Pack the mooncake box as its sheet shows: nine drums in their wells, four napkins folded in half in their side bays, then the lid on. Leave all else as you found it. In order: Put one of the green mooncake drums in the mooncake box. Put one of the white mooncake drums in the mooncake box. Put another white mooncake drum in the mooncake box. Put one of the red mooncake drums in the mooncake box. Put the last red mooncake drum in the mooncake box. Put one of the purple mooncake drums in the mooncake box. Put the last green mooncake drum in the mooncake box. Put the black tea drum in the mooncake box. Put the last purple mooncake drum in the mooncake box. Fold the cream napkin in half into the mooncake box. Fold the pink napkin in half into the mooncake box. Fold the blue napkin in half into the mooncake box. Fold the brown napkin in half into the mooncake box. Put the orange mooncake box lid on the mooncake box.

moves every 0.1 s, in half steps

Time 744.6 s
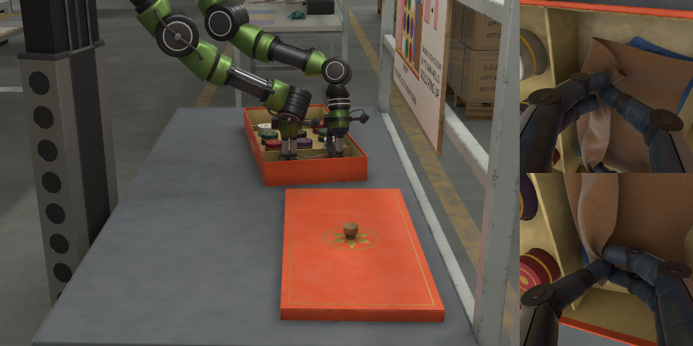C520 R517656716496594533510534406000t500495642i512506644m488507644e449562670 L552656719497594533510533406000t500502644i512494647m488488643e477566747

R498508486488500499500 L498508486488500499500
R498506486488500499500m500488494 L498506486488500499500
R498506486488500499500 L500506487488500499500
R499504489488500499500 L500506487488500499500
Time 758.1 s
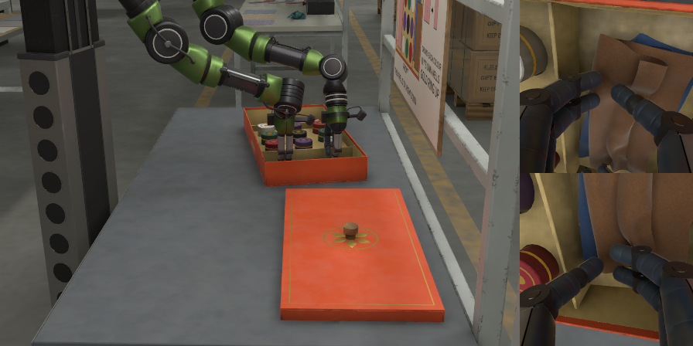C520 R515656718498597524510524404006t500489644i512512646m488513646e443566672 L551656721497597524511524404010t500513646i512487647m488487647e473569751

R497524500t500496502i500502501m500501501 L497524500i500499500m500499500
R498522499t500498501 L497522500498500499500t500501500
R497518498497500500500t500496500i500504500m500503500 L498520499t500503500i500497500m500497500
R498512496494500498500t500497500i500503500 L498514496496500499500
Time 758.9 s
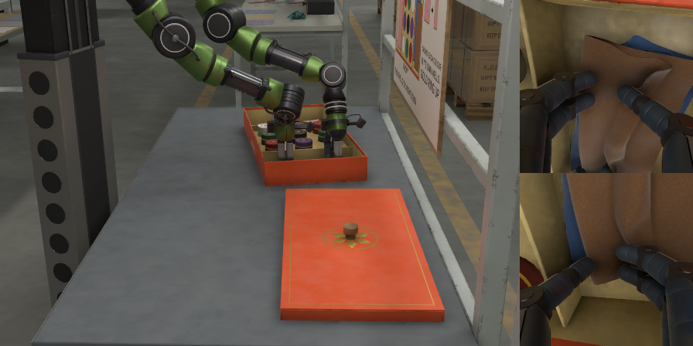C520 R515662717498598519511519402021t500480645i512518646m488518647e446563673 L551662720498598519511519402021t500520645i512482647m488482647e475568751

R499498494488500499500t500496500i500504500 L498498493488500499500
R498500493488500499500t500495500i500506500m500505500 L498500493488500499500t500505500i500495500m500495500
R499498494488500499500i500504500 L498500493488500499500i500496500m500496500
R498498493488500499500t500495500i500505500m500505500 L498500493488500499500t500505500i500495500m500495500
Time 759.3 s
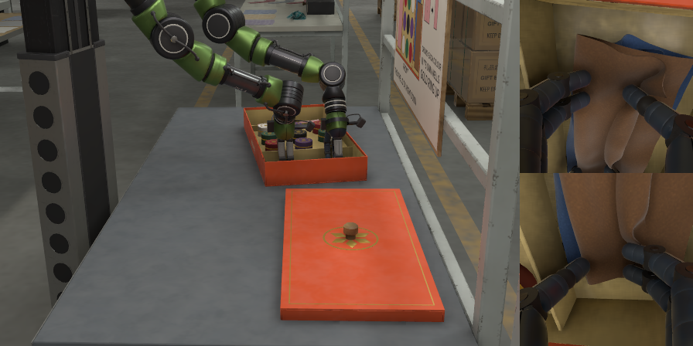C520 R515662716499599513511513401031t500475645i512524646m488523647e445564674 L551662719498599512511512401031t500525645i512477647m488477647e474568752

R498498493490500497500t500496500i500504500m500504500 L498498493490500497500i500496500m500496500
R498500493491500498500t500493500i500505500m500506500 L499498492491500498500t500505500i500494500m500494500
R498500493491500498500t500494500m500504500 L499498492491500498500i500496500m500496500
R499500492493500500500t500492500i500505500m500505500 L499498492t500505500i500494500m500494500
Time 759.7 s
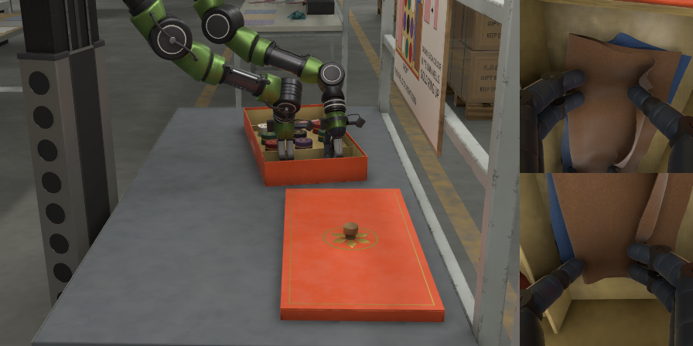C520 R515662715500600507511507401042t500469645i512528646m488529647e444565675 L551662717499600507511507401041t500530645i512471647m488471647e474568753

R499500492t500493500i500505500m500504500 L499498492493500500500i500496500m500496500
R497500490496500499500t500491500i500508500m500506500 L499498492t500507500i500495500m500495500
R497498490496500499500t500494500i500508500m500505500 L499498492496500499500t500505500
R497498490494500498500t500497500i500510500m500506500 L499498492496500499500t500506500i500495500m500495500
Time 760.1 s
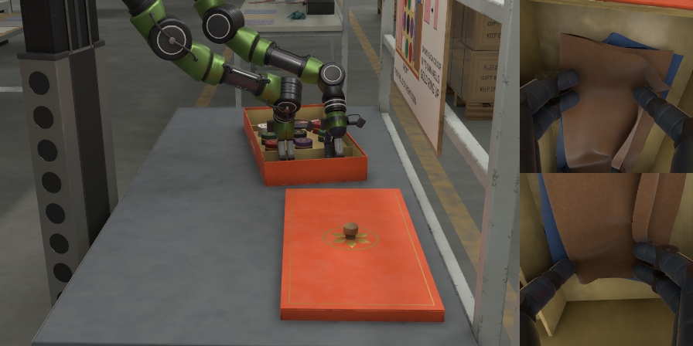C520 R515662714500600504511504401056t500460645i512535646m488534647e444565675 L551662716499600504511504401052t500536645i512467647m488466647e474568753

R499498492493500500500t500498500i500507500m500506500 L497498490496500499500
R497498490i500503500m500505500 L499498492496500499500t500505500i500494500m500494500
R498498493496500499500t500498500i500501500m500504500 L499498492496500499500t500503500m500496500
R498498493t500499500 L498498493496500499500t500503500i500496500m500496500
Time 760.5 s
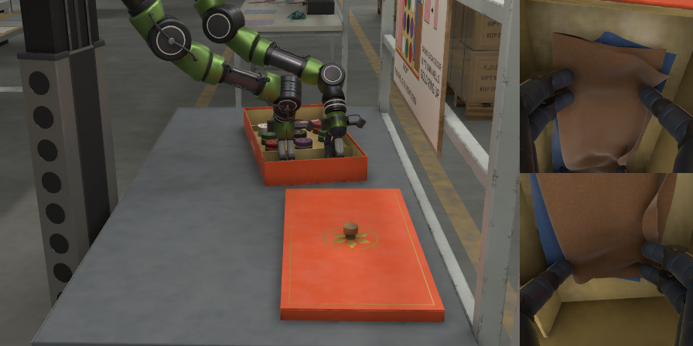C520 R515662713500600501511501401064t500459645i512541646m488539647e443565675 L551662715500600501511501401062t500540645i512461647m488461647e474568753

hold
R498498496 L497498498
hold
hold
hold
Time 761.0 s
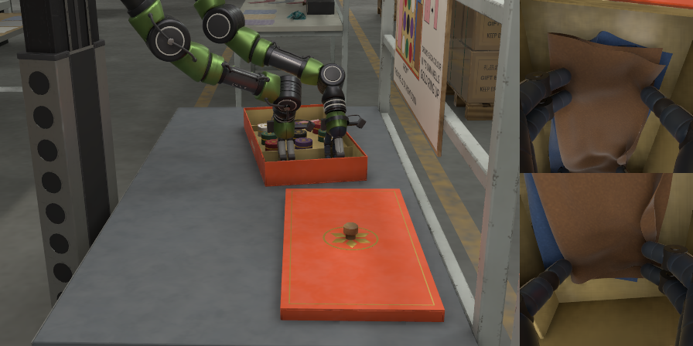C520 R516662712500600501511501401065t500458645i512541646m488540647e443565674 L551662714500600500511500401065t500542645i512459647m488459647e474568753

R497498498
R498498496499500502500
R498498493
R496498492
R496498489
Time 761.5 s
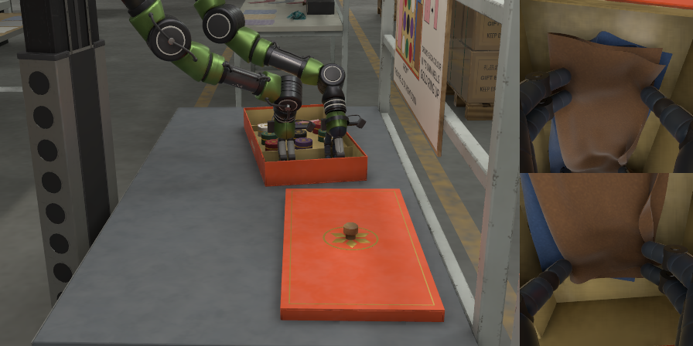C520 R515662711500600500511500401065t500458645i512541646m488540647e444565674 L551662714500600500511500401065t500542645i512459647m488459647e474568753

R496498489
R496496489498500499500 L497496500
R497494490 L497494500
R496486492 L497486500
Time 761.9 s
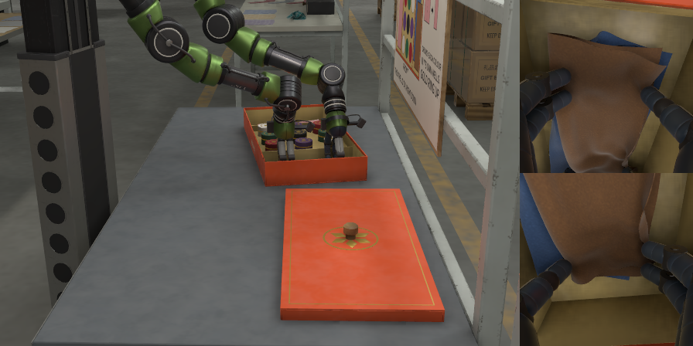C520 R515662710500600499511499401065t500458645i512541646m488540647e442566674 L551662714500600500511500401065t500542645i512459647m488459647e474568753

R496480495 L497478500
R495472496 L497472500
R496470499 L497468500
R496464499 L497466500
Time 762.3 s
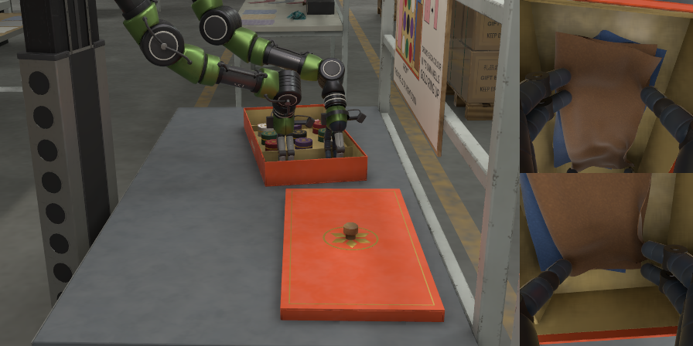C520 R515658709500600499511499401065t500458645i512541646m488540647e439568673 L551657714500600500511500401065t500542645i512459647m488459647e472569754

R496460502 L496462499
R494456501 L496456499
R493452502 L494450501
R493448502 L494448501
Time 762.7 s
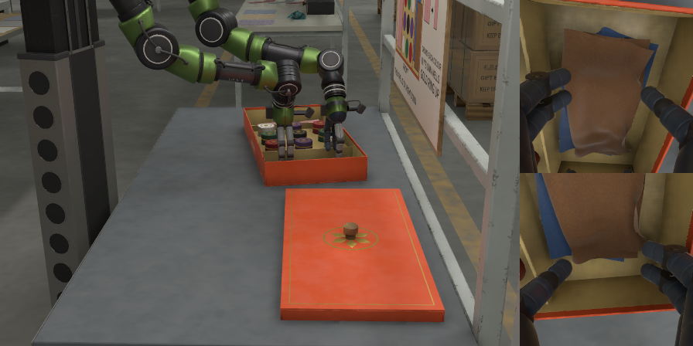C520 R515651710500600499511499401065t500458645i512541646m488540647e436570672 L551651714500600500511500401065t500542645i512459647m488459647e469571755

R490448503 L494448501
R493454502 L496454502
R493464502 L494464501
L494478501
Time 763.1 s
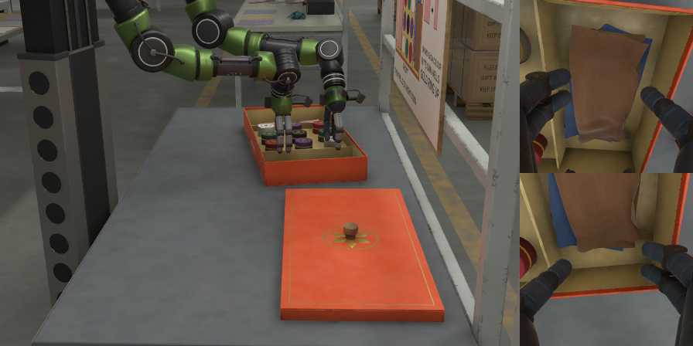C520 R514644710500600499511499401065t500458645i512541646m488540647e433571672 L551644715500600500511500401065t500542645i512459647m488459647e467572755

hold
R497494500 L498494499
hold
hold
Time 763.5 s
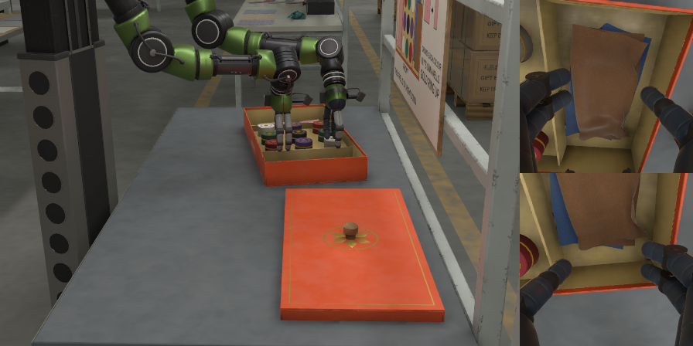C520 R514643710500600499511499401065t500458645i512541646m488540647e433571672 L551643715500600500511500401065t500542645i512459647m488459647e466572755

hold
R499494494500502500500 L498494503t500501500i500499500m500499500
R500488487 L497488508500498500500t500503500i500498500m500498500
R501478476500506500500 L497478518
R502468464500508500500 L496468528500496500500t500504500i500496500m500496500
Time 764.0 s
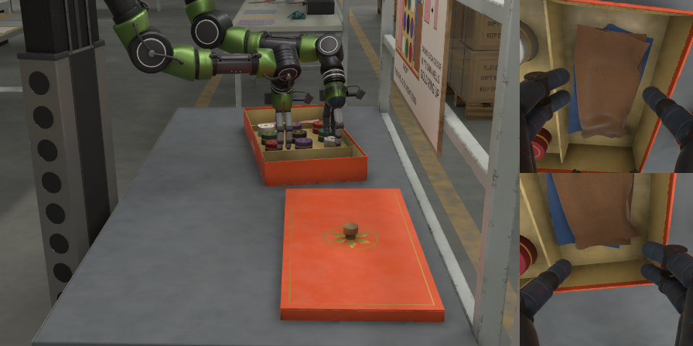C520 R514641708500600499509499400065t500458645i512541646m488540647e432571671 L551641716500600500512500401069t500544645i512458647m488458647e466573756

R503458450500512500500 L498454539500494500500
R508448438500516500500 L497446550500492500500t500503500i500496500m500496500
R511440423500518500500 L497436566500488500500t500504500i500496500m500496500
R516432411500520500500 L496430580500486500500i500496500m500496500
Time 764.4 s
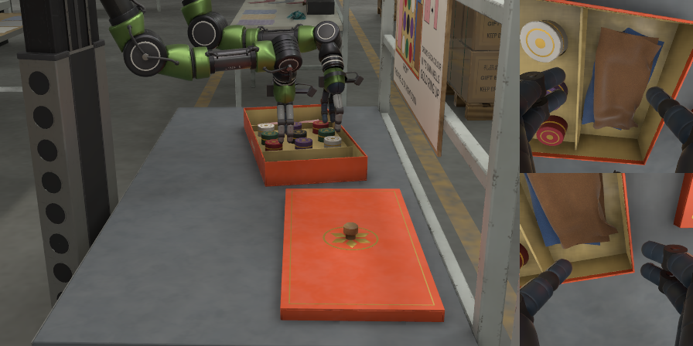C520 R516633698500600500500500400065t500458645i512541646m488540647e430573668 L551632725500600500517499401077t500548645i512454647m488454647e463574759

R519430403500522500500 L498426594500482500500t500505500i500495500m500495500
R523430399500522500500 L499426603500480500500
R524434397499520502500 L501426610500478500500t500505500i500495500m500495500
R528438395499520502500 L502430615502476501500
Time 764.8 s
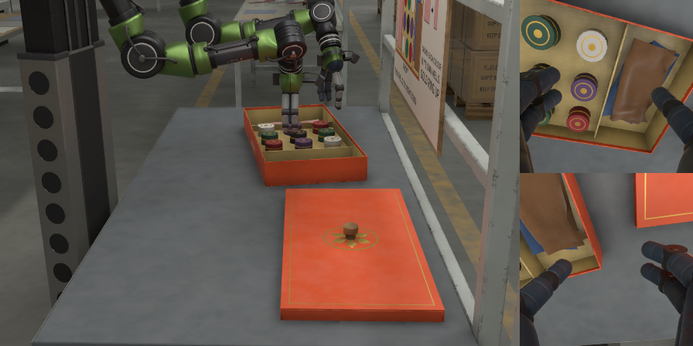C520 R520622682500600500489500401065t500458645i512541646m488540647e431573663 L551621741500600499527499404087t500553645i512449647m488449647e460575763

R529440396499518502500 L501432620502476501500t500505500i500495500m500495500
R529442396500518500500 L503434621502476501500i500496500
R528442395498518499500 L503434621502476501500t500504500i500495500m500495500
R528442395498520499500 L502432622502474501500t500504500i500496500m500496500
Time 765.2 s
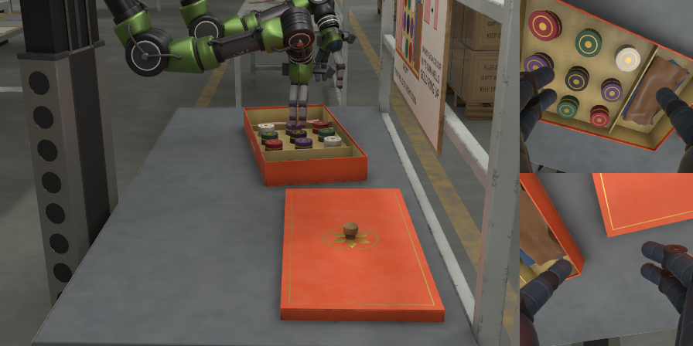C520 R525613665500600500478500402065t500458645i512541646m488540647e435571658 L552610761500600499540499408096t500557645i512444647m488444647e460575768

R529444394498520499500 L502432622501474498500t500504500i500496500m500495500
R531444395500520500500 L502432622501474498500t500504500i500496500
R531446395499518502500 L502434622502474501500t500504500i500496500m500496500
R529446394499518502500 L502436622502474501500t500504500i500496500m500496500
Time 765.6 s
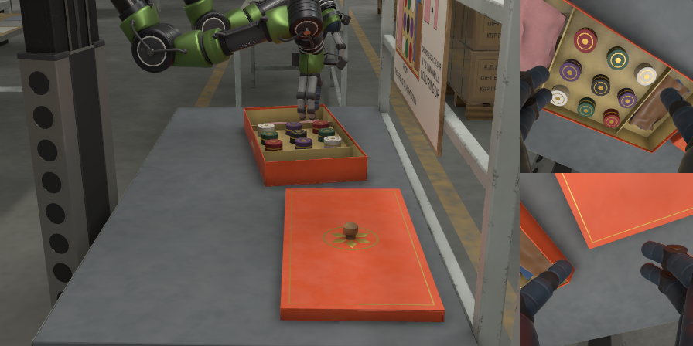C520 R530604648499600500468500405065t500458645i512541646m488540647e441567651 L552600781500600499553499415106t500562646i512439647m488439647e463574774

R529448391499520502500 L503438624502472501500t500504500i500496500m500496500
R530450389498520499500 L502440625502470501500t500504500i500496500m500496500
R528454388498520499500 L502440625500468500500t500504500i500496500m500496500
R528456388498520499500 L501442627500468500500t500504500i500496500m500496500
